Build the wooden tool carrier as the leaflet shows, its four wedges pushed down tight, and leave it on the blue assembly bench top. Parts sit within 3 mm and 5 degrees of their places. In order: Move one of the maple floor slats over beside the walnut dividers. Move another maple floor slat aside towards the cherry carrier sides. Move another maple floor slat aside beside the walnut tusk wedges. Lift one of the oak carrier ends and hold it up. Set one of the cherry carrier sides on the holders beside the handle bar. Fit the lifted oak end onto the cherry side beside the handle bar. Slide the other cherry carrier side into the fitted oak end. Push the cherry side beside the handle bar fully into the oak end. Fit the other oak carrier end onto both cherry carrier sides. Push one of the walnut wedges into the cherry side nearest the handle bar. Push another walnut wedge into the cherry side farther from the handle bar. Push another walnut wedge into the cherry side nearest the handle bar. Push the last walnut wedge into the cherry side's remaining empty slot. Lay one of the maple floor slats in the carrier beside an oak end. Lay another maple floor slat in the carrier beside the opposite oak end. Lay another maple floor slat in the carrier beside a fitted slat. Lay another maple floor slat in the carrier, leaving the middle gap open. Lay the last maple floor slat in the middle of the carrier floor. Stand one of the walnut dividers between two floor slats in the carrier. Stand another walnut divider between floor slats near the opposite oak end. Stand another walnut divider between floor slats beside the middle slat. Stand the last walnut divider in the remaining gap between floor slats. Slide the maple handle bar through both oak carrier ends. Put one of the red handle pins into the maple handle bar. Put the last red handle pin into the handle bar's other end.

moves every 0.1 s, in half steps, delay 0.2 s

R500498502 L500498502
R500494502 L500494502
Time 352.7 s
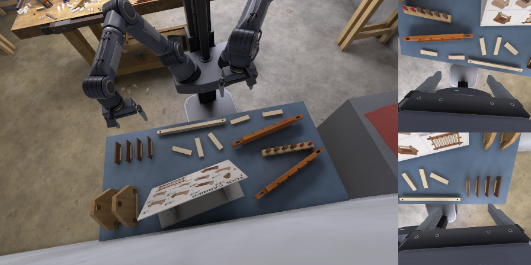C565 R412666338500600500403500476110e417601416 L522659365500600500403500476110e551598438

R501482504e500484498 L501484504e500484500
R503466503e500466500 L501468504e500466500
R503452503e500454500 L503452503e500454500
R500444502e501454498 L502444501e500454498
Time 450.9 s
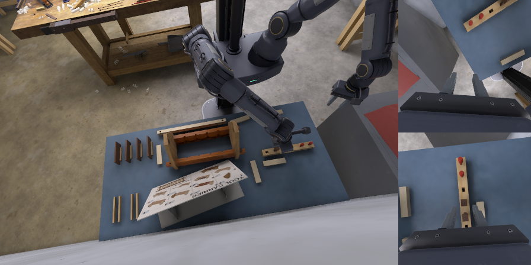C565 R581720325533594505515500401038e503622353 L635694363500600500410500545038e626582419

R509530504
R505520503
R502508501500500498500
hold
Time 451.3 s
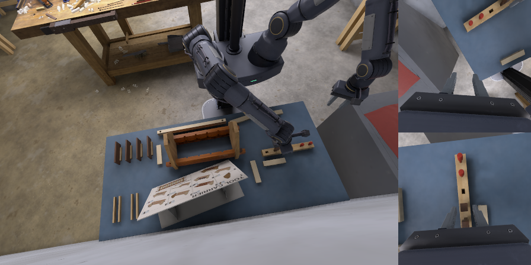C565 R583726326533594505515500401038e505627353 L635694363500600500410500545038e626582419

R499498502
hold
R498498500500500500462
R498498500
hold
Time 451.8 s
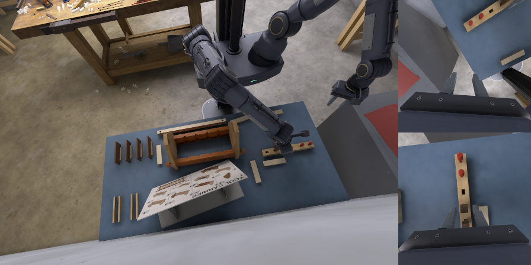C565 R583727326534594505515500401038e505627353 L635694363500600500410500545038e626582419

hold
hold
hold
hold
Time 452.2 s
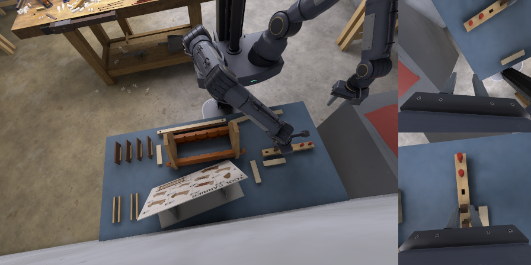C565 R583727326534594505515500401017e505627353 L635694363500600500410500545038e626582419

hold
R499494502
R499476502
R497452503
R491424506
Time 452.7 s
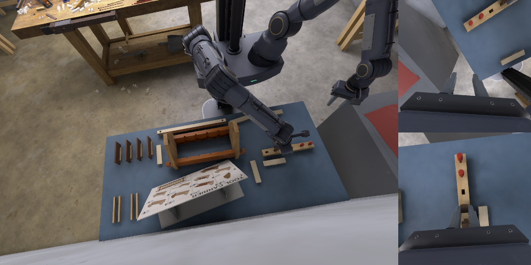C565 R583725326534594505515500401016e505626353 L635694363500600500410500545038e626582419

R485406514
R468400530e453428520
R452404547
R427418563500500498500
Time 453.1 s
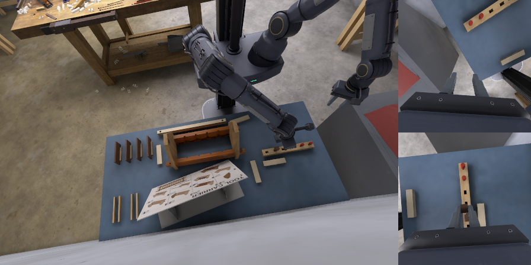C565 R580707329534594505515500401016e499613356 L635694363500600500410500545038e626582419

R412430575
R397444577501498498500
R388450571
R379460561503500497500
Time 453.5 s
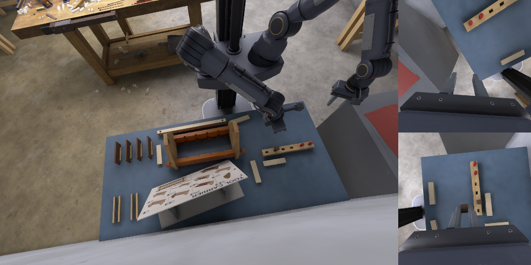C565 R566694341535594504515499401016e487599363 L635694363500600500410500545038e626582419

R373466552
R370474542
R366480533
R360484526501498498500
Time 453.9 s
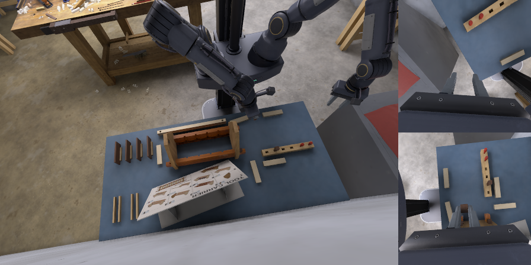C565 R539685354537593505515500401016e460585380 L635694363500600500410500545038e626582419

R359488520
R358490519
R358490519
R362490516
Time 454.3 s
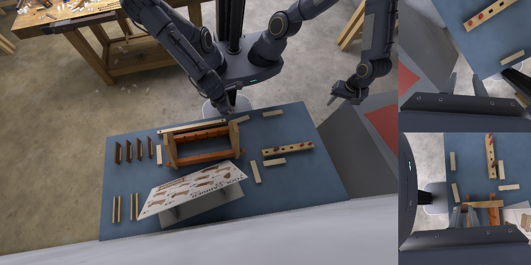C565 R510683358538592506515500401016e445580400 L634694363500600500410500545038e626582419

R360492510500500498500
R357492498
R359496489
R363498478502500500500
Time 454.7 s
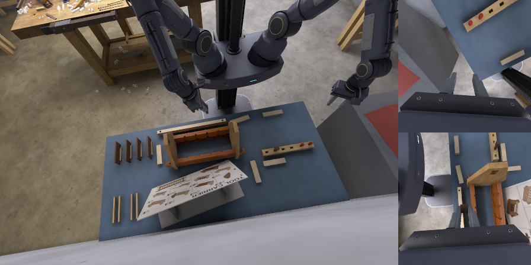C565 R481681360539592505515499401016e443576415 L635694363500600500410500545038e626582419

R364502468
R363504455
R372508447500500500500
R378522440e436564456
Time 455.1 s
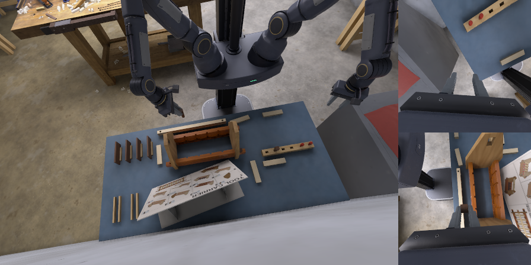C565 R454681354539592506515500401016e437580413 L634694363500600500410500545038e626582419

R390542439
R429578454
R468608471498500500500
R501616487 L501500504
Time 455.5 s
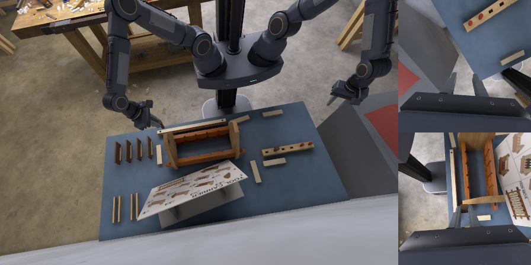C565 R432690343540591507515501401016e424594404 L634694363500600500410500545038e626582419

R518602498
R519570503
R516546504500500500500
R507520502
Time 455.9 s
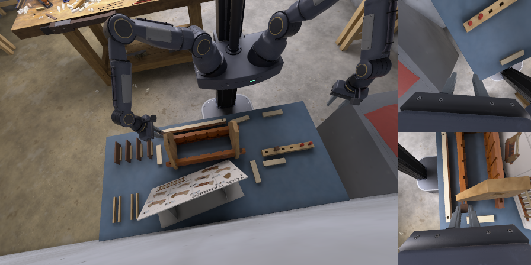C565 R433709341540591506516500401016e419604398 L634694363500600500410500545038e626582419

R503506503
hold
hold
hold
hold
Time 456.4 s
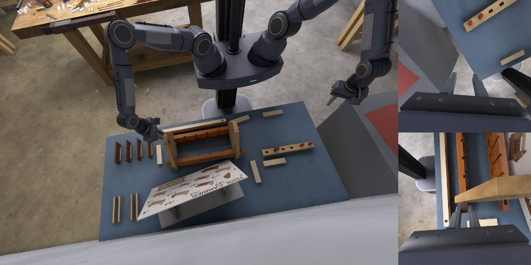C565 R434713342540591507516500401016e418607396 L634694363500600500410500545038e626582419

R502498501
hold
R502498501
hold
hold
R501502506
R504504507500502500500
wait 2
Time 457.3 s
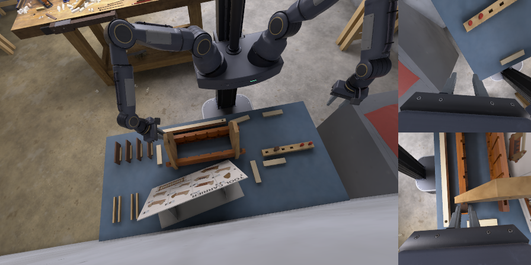C565 R434713342540591506516500401016e418607396 L634694363500600500410500545038e626582419

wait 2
R499500504
R499510504
R501522504
R500532502
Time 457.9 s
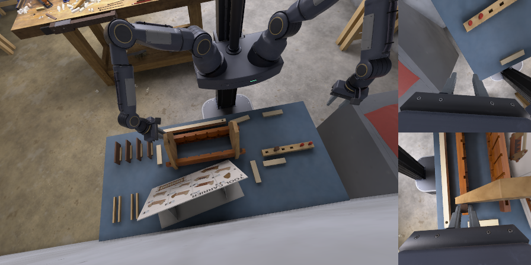C565 R435714342540591506515500401016e418608396 L634694363500600500410500545038e626582419

R500536502
R502534501
R502532501
R502526501
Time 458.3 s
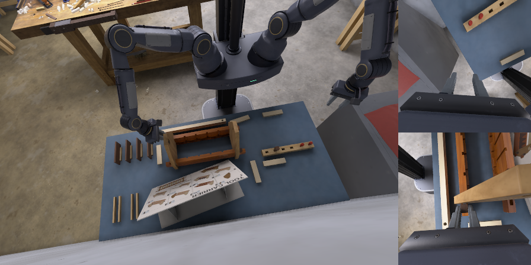C565 R435720342540591506515500401016e417611394 L634694363500600500410500545038e626582419

R500518502
R500508502
R500502502
hold
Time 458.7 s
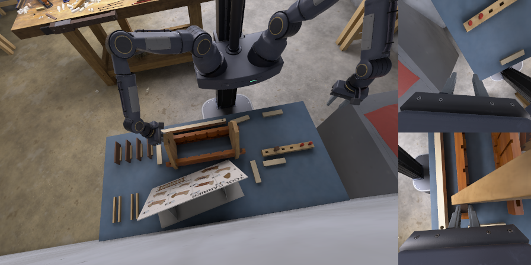C565 R435725342540591506515500401016e416615392 L634694363500600500410500545038e626582419

hold
R500502502499500502522
hold
R500502502500500500500
hold
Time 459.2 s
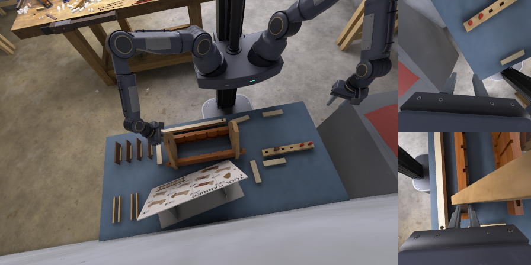C565 R435725342540592506515500401016e416614393 L634694363500600500410500545038e626582419

hold
hold
R496486501
R488466501
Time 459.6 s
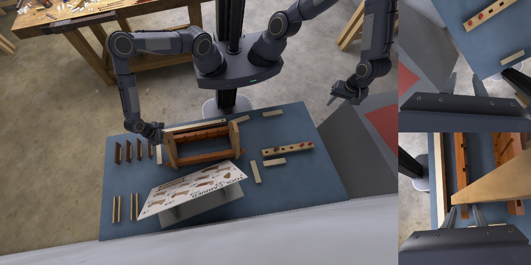C565 R435726342540591506515500401038e416615392 L634694363500600500410500545038e626582419

R473434498
R460404496
R453380493
R458372496
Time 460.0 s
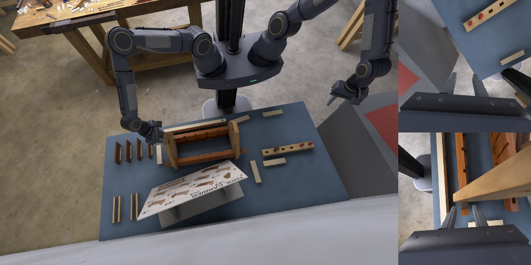C565 R431717342540591506515500401038e417608396 L634694363500600500410500545038e626582419

R488372503
R537390518500500500500
R585412526500500502500
R617440531
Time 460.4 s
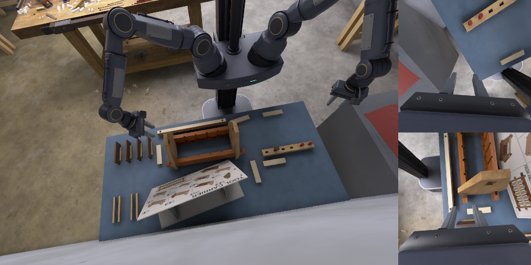C565 R426692342540592506515500401038e424595404 L634694363500600500410500545038e626582419

R630462528
R638472524500500500500
R636480518
R637484512499500502500
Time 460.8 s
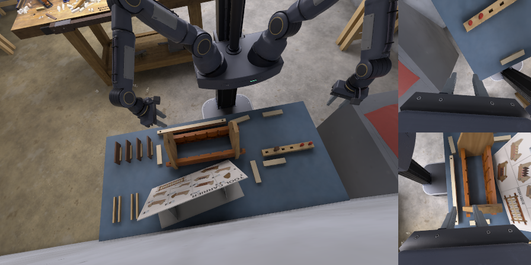C565 R446681346539592506514500401038e433585409 L634694363500600500410500545038e626582419

R641490504
R639494496
R638498491
R639500486500498500500e512518433
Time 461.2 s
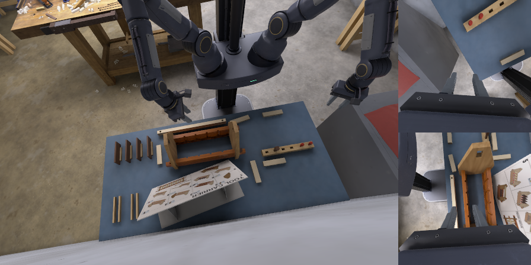C565 R478678348537593505514500401038e441580407 L634694363500600500410500545038e626582419

R640504484e520524423
R636506483e535524417
R637512480500502500500e553526413
R636518477499502502500e566530409
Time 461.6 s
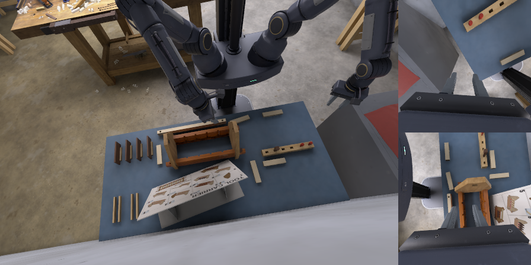C565 R507678345536593506516500401038e445584392 L634694363500600500410500545038e626582419

R629530472e577536411
R626542469
R617556465
R610566461498500500500
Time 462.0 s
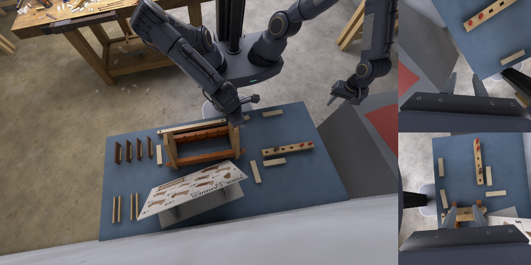C565 R535683339535593505515500401038e461591373 L635694363500600500410500545038e626582419

R604578454499500502500
R597584451
R582588455
R559588465
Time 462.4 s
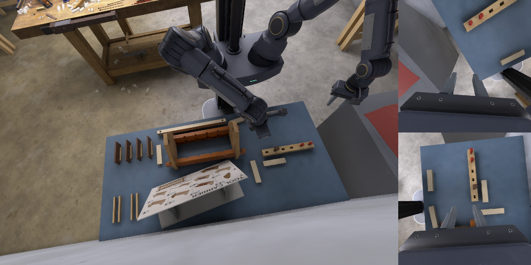C565 R558698330534594506515500401038e482605359 L635694363500600500410500545038e626582419

R534576477498500500500
R514556488
R501530496
R496512499
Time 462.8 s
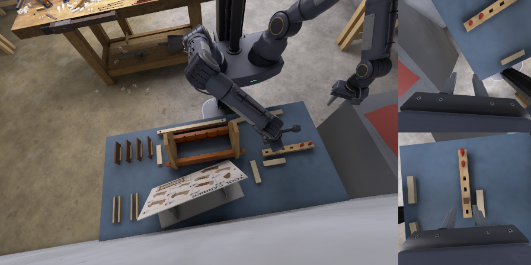C565 R570714324533594506516500401038e493618353 L635694363500600500410500545038e626582419

hold
hold
hold
hold
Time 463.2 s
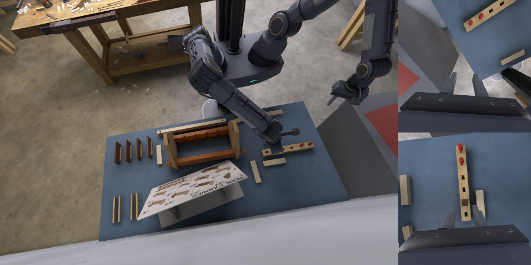C565 R570717324533594505515500401038e493619353 L635694363500600500410500545038e626582419

R496498501
R494498501
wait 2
R498498500
hold
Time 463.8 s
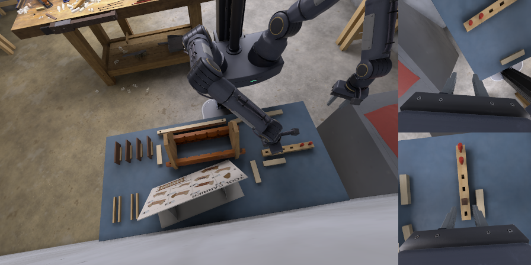C565 R569717324533594505515500401038e492618353 L635694363500600500410500545038e626582419

R500504502
R505516503
R509530504
R513538503
R512534505
R509524504
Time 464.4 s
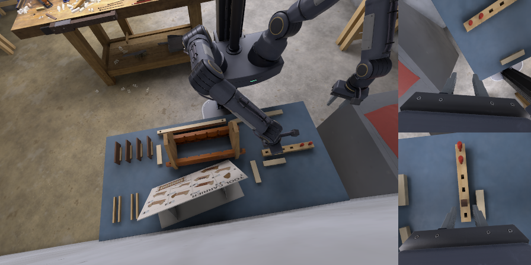C565 R570720324533594505515500401038e494621352 L635694363500600500410500545038e626582419

R505514503
R500506502
hold
hold
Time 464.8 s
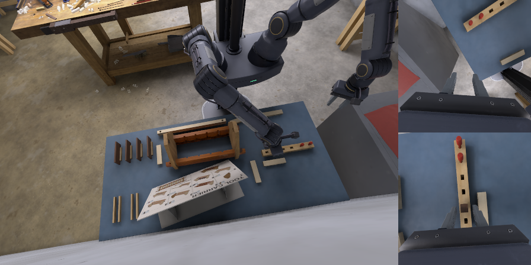C565 R573727324533594505515500401038e497625351 L635694363500600500410500545038e626582419

R498498500500500500462
hold
hold
hold
hold
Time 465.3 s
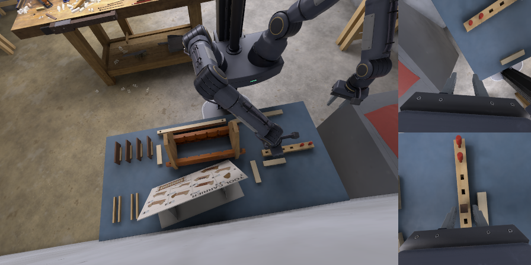C565 R573727324533594505515500401027e497625351 L635694363500600500410500545038e626582419

hold
R497488503
R497466503
R485442498
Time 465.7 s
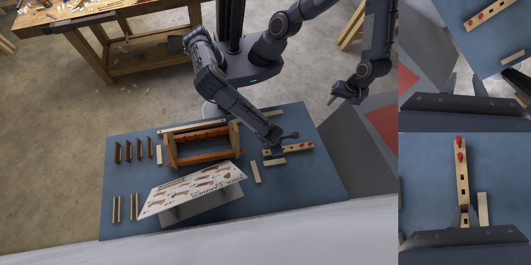C565 R573726324533594505515500401016e497625351 L635694363500600500410500545038e626582419

R461426491500500498500
R428424483
R402434477501500498500
R384444473501500498500
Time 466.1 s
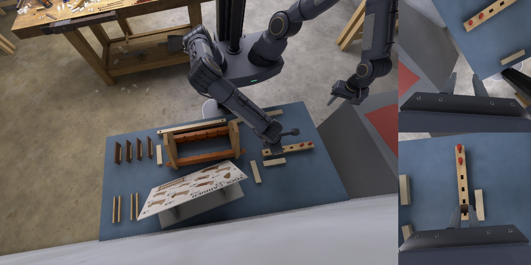C565 R568714323534594505515499401016e492618353 L635694363500600500410500545038e626582419

R377452471501500498500
R376458473501500498500
R376464473
R374470473
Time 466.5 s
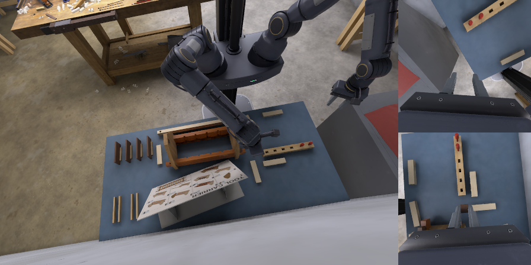C565 R541702316536593505515500401016e468609358 L635694363500600500410500545038e626582419

R374474473500500498500
R372476474e423502529
R371478476
R371482476
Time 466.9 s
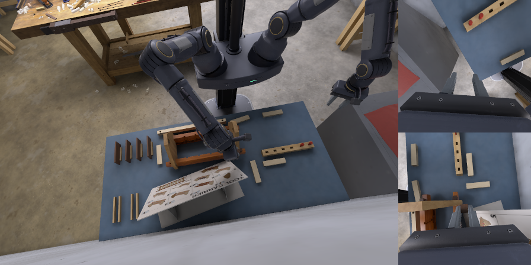C565 R515697311537593505515499401016e451607365 L635694363500600500410500545038e626582419

R370480474
R372482476502500500500
R374480475
R373482478500500498500
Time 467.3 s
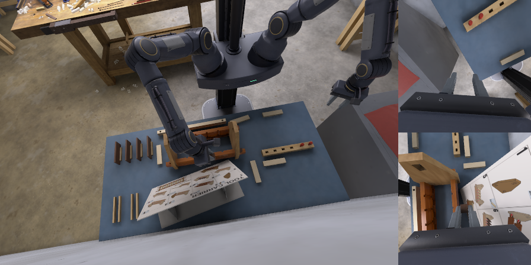C565 R491693306537593505515500401016e442608369 L634694363500600500410500545038e626582419

R370482481
R369486487
R371490495
R375498510502500500500
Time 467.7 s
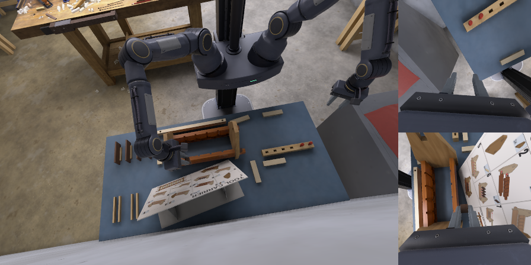C565 R465690302538592505515500401016e434611373 L634694363500600500410500545038e626582419

R387508528501500498500
R416534537
R455566536
R488586528500500500500e475536508
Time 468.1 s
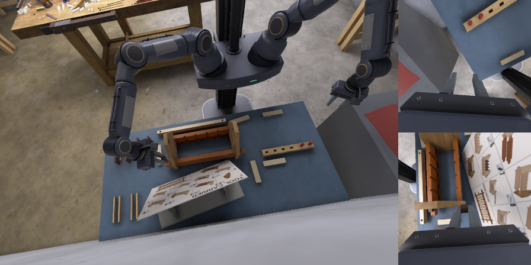C565 R438692306540592506515500401016e426617377 L634694363500600500410500545038e626582419

R506590517
R515572509
R514550505
R509528504
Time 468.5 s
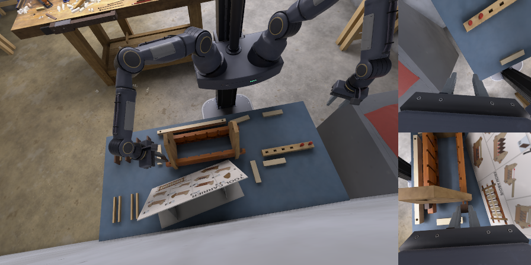C565 R438709309540591506515500401016e422624377 L634694363500600500410500545038e626582419

hold
hold
hold
hold
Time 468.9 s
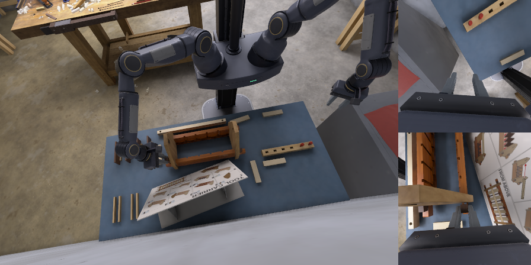C565 R439713310540592506515500401016e422625377 L634694363500600500410500545038e626582419

hold
R502496501
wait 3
R504500501
R504502501
R505510503
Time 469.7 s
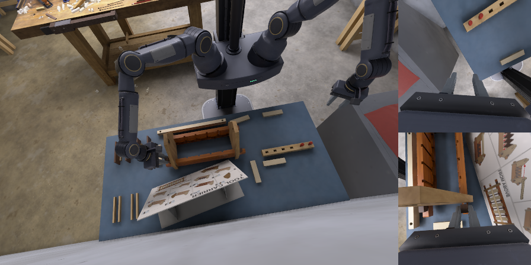C565 R439713310540592506515500401016e422625377 L634694363500600500410500545038e626582419

R503520503
R500532502
R500538502
R502538501
